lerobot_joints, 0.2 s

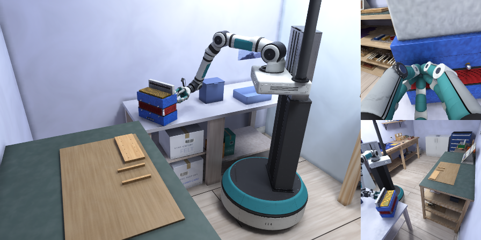R joints 32 77 79 88 80 -6, 670 -91 803, 56 81 -17, 33 -41 -85, 6, tips 0 -10 147, 10 -3 147, 6 9 148, -7 9 148, -11 -4 147. Torso joints 693. Base. Camera 403 1655 1510, 11 -89 -44, -99 -12 -1
{"j1.pos": 32.2, "j2.pos": 77.0, "j3.pos": 79.0, "j4.pos": 88.2, "j5.pos": 79.8, "j6.pos": -5.7, "grip.pos": 4, "thumb_x.pos": 0.0, "thumb_y.pos": -10.3, "thumb_z.pos": 147.0, "index_x.pos": 9.6, "index_y.pos": -3.1, "index_z.pos": 147.4, "middle_x.pos": 6.4, "middle_y.pos": 8.6, "middle_z.pos": 148.3, "ring_x.pos": -6.6, "ring_y.pos": 9.4, "ring_z.pos": 147.9, "little_x.pos": -10.8, "little_y.pos": -3.5, "little_z.pos": 147.5, "t1.pos": 693.0, "forward.pos": 0.0, "left.pos": 0.0, "turn_left.pos": 0.0}

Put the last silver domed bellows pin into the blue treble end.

{"j1.pos": 32.1, "j2.pos": 77.2, "j3.pos": 78.8, "j4.pos": 88.2, "j5.pos": 79.7, "j6.pos": -5.7, "grip.pos": 4, "thumb_x.pos": 0.0, "thumb_y.pos": -10.5, "thumb_z.pos": 147.0, "index_x.pos": 10.2, "index_y.pos": -2.9, "index_z.pos": 147.0, "middle_x.pos": 6.4, "middle_y.pos": 9.6, "middle_z.pos": 147.3, "ring_x.pos": -6.1, "ring_y.pos": 9.6, "ring_z.pos": 147.3, "little_x.pos": -11.0, "little_y.pos": -3.3, "little_z.pos": 147.1, "t1.pos": 692.9, "forward.pos": 0.2, "left.pos": 0.1, "turn_left.pos": 0.0}
